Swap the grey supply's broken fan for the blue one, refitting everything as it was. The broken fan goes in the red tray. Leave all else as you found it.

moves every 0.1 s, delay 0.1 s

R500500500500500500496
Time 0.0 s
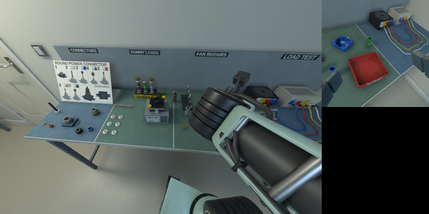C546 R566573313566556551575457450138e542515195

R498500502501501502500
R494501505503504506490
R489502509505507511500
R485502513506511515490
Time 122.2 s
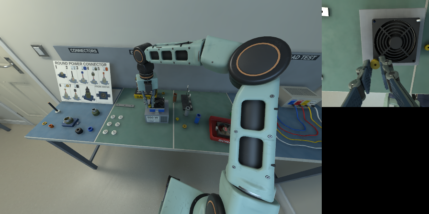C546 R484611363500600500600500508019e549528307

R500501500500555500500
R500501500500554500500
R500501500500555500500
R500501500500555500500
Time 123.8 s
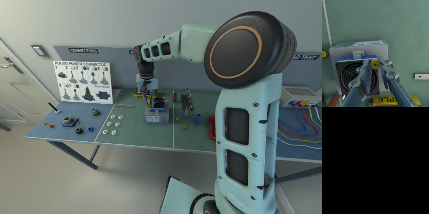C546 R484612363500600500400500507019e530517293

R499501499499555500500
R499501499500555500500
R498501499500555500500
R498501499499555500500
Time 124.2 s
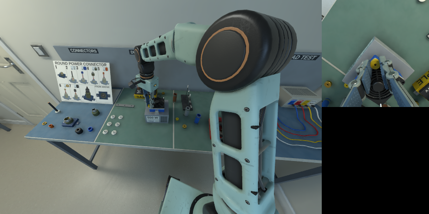C546 R484612363500600500438500578019e525516290

R498501499499554500500
R498501499499554500500
R498501499499555500500
R498501500499554500500
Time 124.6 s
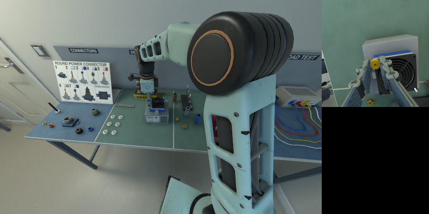C546 R485612363500600500515500599019e521516288

R498501500500554500500
R498501500500552500500
R498501500500533500500
R498501500500512500500
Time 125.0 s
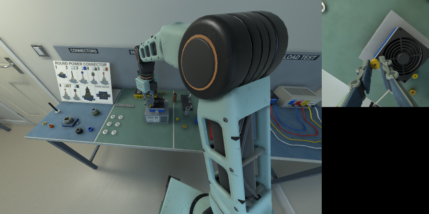C546 R485612363500600500574500568019e518515286

hold
hold
R499500500500496500510
R499499500500489500509
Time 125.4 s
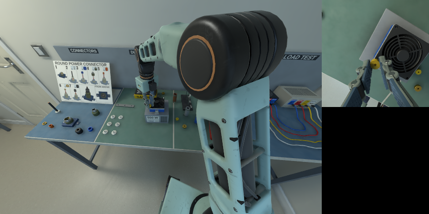C546 R484612363500600500572500569023e518515286

R500499500500472500500
R501499500500455500500
R501500500500447500500e512501506
R500500500500446501500
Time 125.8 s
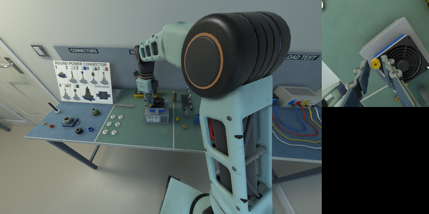C546 R484611363500600500525500597028e521515288

R500500501500446501500
R500500500500446500500
R500500500501445500500
R500500500500446501500
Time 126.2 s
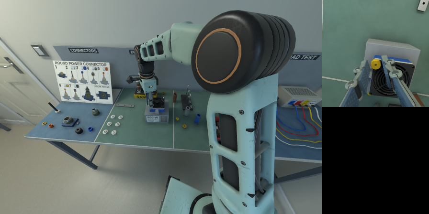C546 R484611363500600500447500585028e525516290

R500500500500446500500
R500501500500446500500
R500500499500446500500
R501500500501446501500
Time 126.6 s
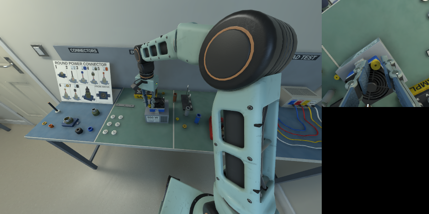C546 R484611363500600500400500510028e529517292

R500500500501446501500
R500500500500446500500
R500500500500445500500
R500500501500445500500
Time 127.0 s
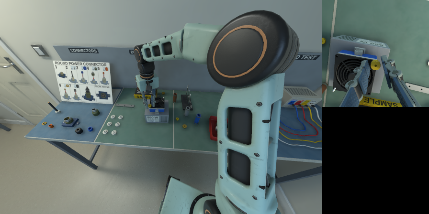C546 R485611363500600500425500434028e533518294

R501500500500446500500e513505509
R500500500501445500500
R500501500501446501500
R500500500500447501500
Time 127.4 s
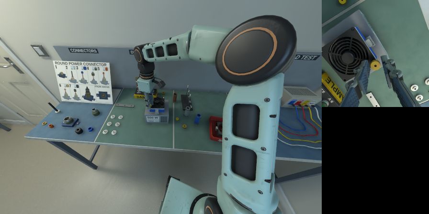C546 R484611363500600500486500401028e538520297

R501500500500446500500
R500500500500445500500
R500500500500446500500
R500500500501446500500
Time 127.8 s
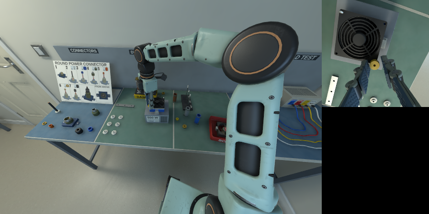C546 R485611363500600499562500421028e543523301

R500500500501445501500e514510510
R500500499500445501500
R501501501500446500500
R500500500500449500483
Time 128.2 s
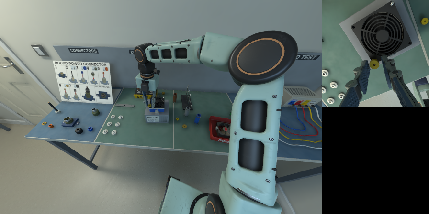C546 R485611363500600500600500491028e548527305

R499500500500471500500
R500500500500498500500
R501500500500526500500
R501500500500545500500
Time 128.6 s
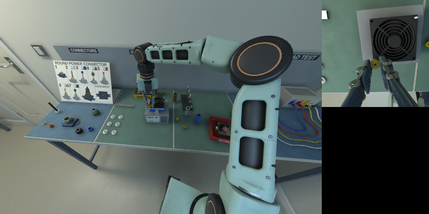C546 R484611363499600500600501492018e549527306

R501500500500553499500
R501500500500556499500
R502500500499556499500e490492492
R502500500499555499500
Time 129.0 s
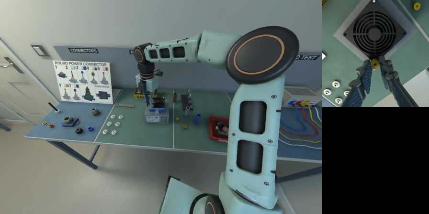C546 R484611363499600500570501429018e544523301

R502500500499555499500
R502500500499556499500
R502500500499556499500
R502500499499555499500
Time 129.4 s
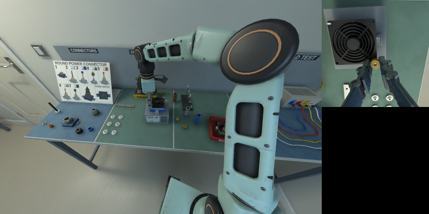C546 R484611363499600500497500400018e539520298

R502500499499556499500
R502500499499555499500
R502500499499556499500
R501500499499555500500
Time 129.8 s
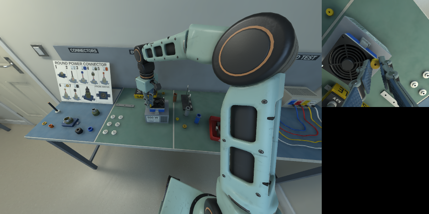C546 R484611363500600501419500441018e534518294

R501500498499555500500
R501500498498556500500
R501500498498555500500
R501500498499555500500
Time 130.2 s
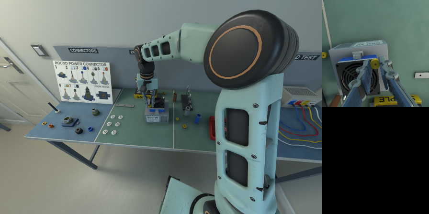C546 R484611363499600500400499509018e529517292

R500500498499555499500
R500500498499555499500e493499497
R500500498499556499500
R500500498499556500500
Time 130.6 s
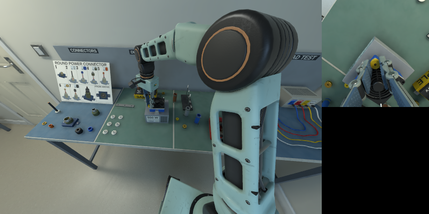C546 R485612363500600500438500579018e526516290

R500500499499555500500
R499500499499556500500
R499500499499555500500
R499500499499555500500
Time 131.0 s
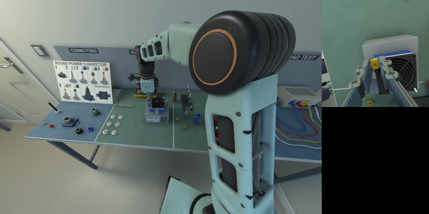C546 R485612363500600500514500599018e522515288

R499500499499555500500
R499500499499550500500
R499500500499532500500
R499499500500512500500
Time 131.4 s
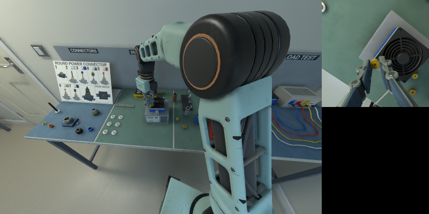C546 R485612363500600500573500568018e519516287

R499499500500502500500
hold
R500500500500499500510
R500500500500496500500
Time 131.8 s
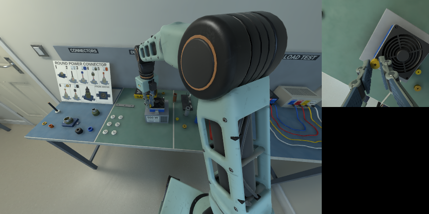C546 R484612363500600500575500567020e518516287

R500500500500490500500
R500500500500473500500
R500500500500456501500
R500500500500447501500
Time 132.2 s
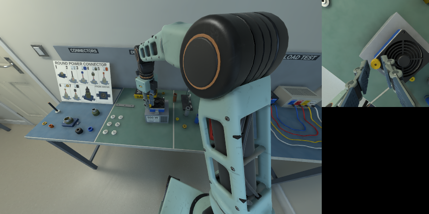C546 R484611363500600500544501590028e520516287

R501500500501446500500
R500500500501446500500
R500500500500445500500
R501500500500445500500
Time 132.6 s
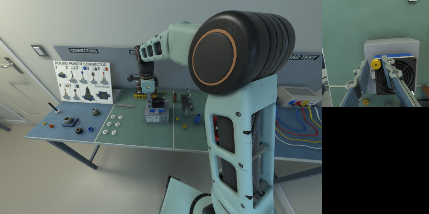C546 R484611363500600500465500594028e524516289

R500500500500446501500
R500500500500446501500
R500501500500446500500
R500501500501445500500e512503507
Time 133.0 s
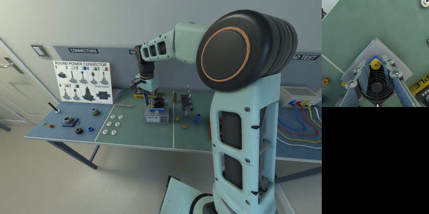C546 R484612363500600500408500539028e527516291

R500500500501446500500
R501499500500446500500
R500500500500446500500
R500500500500446501500
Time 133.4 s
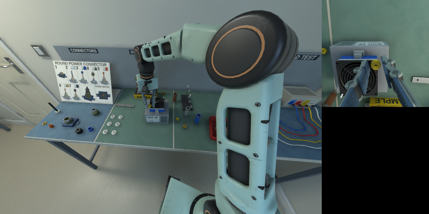C546 R485611363500600500413500451028e532517294

R500500500500445501500
R500500500500445500500
R500500500501445500500
R501501500501445500500
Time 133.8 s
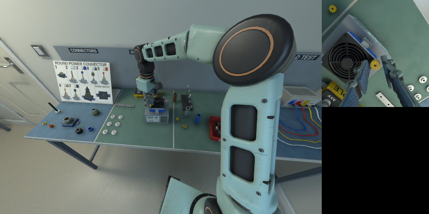C546 R484611363500600500466500406028e537519296

R501500500500445500500
R500500500500446500500
R500500500500446501500e514508510
R500500500500446501500
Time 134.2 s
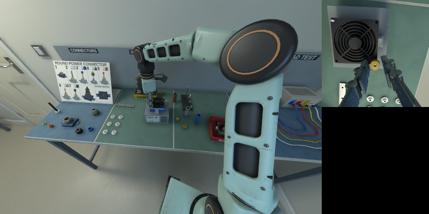C546 R485611363500600500545500410028e542522300

R500500501500445500500
R500500500501446500500
R500500499501445501500
R501501500500445501500
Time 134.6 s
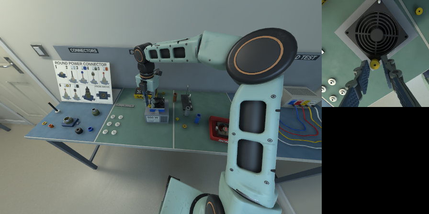C546 R485611363500600500596500472028e547525304

R500501500500450500483
R499500500500472500500e507508507
R500500500500499500500
R501500500500525500500
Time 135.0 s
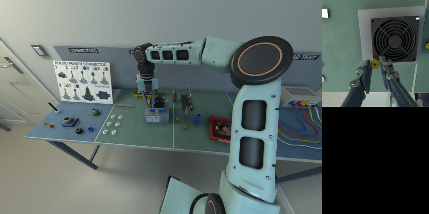C546 R484611363500600500599501514019e550528307

R501500500500545499500
R501500500499554499500
R501500500499556499500
R502500500500556499490
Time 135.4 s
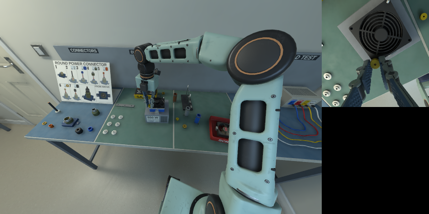C546 R484611363499600499584500445018e545524303

R502500500500556499500
R502500500499556499500
R502500500499556499500
R502500500499556499500e490494493
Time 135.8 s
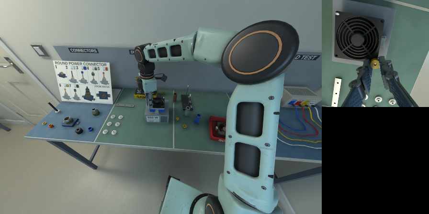C546 R484612363499600500508500400018e540520298

R502500499499556499500
R502500499499556499500
R502500499499555499500
R501500499499555499500
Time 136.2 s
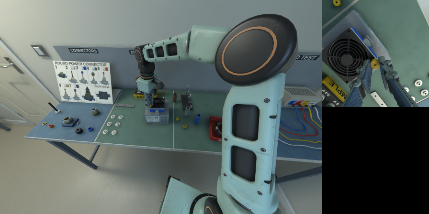C546 R484612363499600501432500426018e535518295

R501499499498555499500
R501499499498555499500
R501499498499556500500
R501499498499555500500
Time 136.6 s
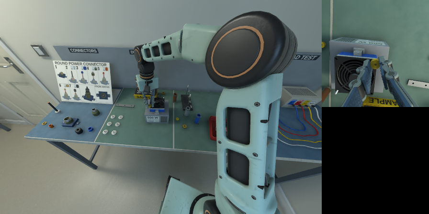C546 R484612363500600500401500488018e531517292

R501499498499555500500
R500499498499556500500
R500499498499556500500
R500499498499556500500
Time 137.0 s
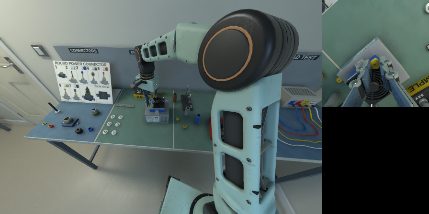C546 R485612363500600500430499571018e526516290

R500499499499555500500
R500499499499556500500
R499499499499556500500
R499499499499555500500
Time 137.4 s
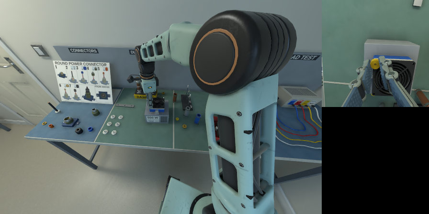C546 R485612363499600500494500600017e522515288

R499499499499555500500e494501498
R499499499499554500500
R499499500499550500500
R499499500499532500500
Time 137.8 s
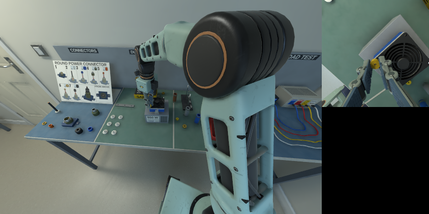C546 R485612363500600501567500574017e519515286

R499499500499512500500
hold
hold
R499500500499496500510
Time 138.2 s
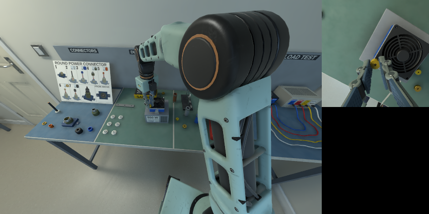C546 R485612363500600500575500566017e519515286

R499500500500490500500
R500500500500473501500
R501500500500455501500
R501500500500447500500
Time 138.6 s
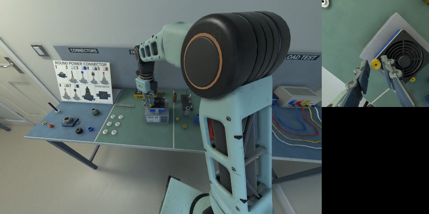C546 R484612363499600500544500590028e520515287

R500500500500445500500
R500500500500445500500
R501500500500446500500
R500500500500446500500
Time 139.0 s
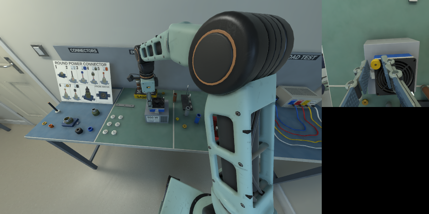C546 R484611363500600500464500593028e524516289

R500500500500447501500
R501501500500446501500
R501501500501445500500
R500500500501446500500
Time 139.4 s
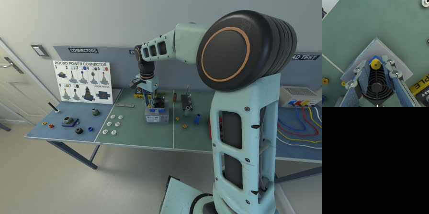C546 R485612363500600500408500539028e528516291

R499500499500446500500
R500500500500446500500
R500500501500445501500e513503508
R500500500500445501500
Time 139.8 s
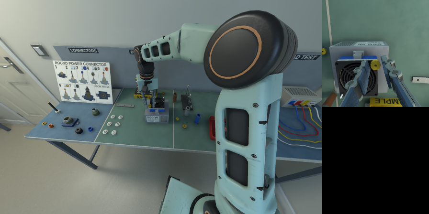C546 R484612363500600500408500460028e532517294

R501500500500445500500
R500500500501445500500
R500500500501446501500
R500500500500445500500
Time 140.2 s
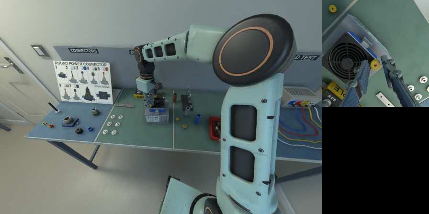C546 R484612363499600500466500406028e537519296

R500500500500446500500
R500500500500446500500e514507509
R501500500500446500500
R500500500500445501500
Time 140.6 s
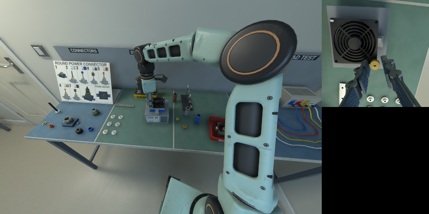C546 R484612363500600499545499411028e542522300

R500500500501446501500
R501500500501445500500
R500500500500446500500
R500501500500446500500
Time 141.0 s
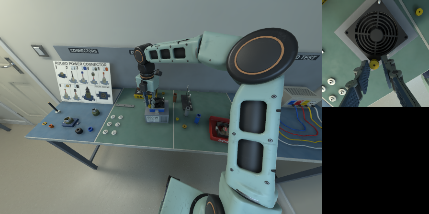C546 R484612363500600500598500481028e547526304

R500501500500450501483
R500500499500471501500
R500500500500498500500e502503502
R501500500500525499500
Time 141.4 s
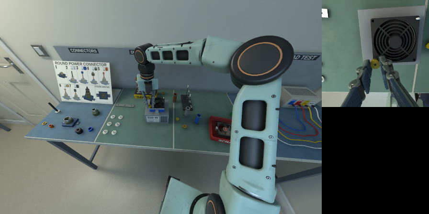C546 R484612363499600500599501513019e550528306

R501500500500545499500
R501500500500554499500
R501500500499556499500
R502500500499556499500
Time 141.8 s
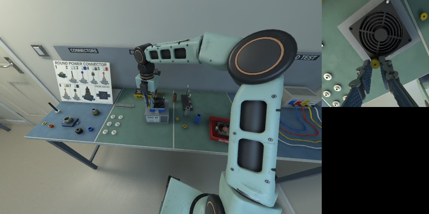C546 R484612363499600500583500445018e545524302

R502500500499555499500
R502500500500556499500
R502500500499556499500
R502499500499556499500
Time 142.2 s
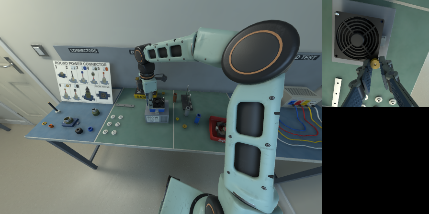C546 R484612363499600500508500400018e540520298

R502499499499556499500
R502499499499556499500e490496495
R502499499498555499500
R502499499498555499500
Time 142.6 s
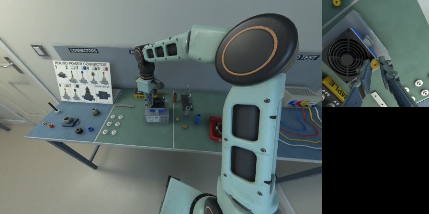C546 R484612363499600500433499426018e536518295

R501499499499556499500
R501499498499555499500
R501499498499555500500
R501499498499556500500
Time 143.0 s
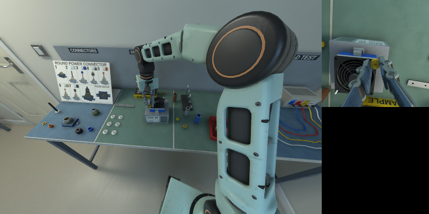C546 R484612363499600500401499487018e531517293

R501499498499556499500
R500499498499555499500
R500499498499556500500
R500499498499556500500
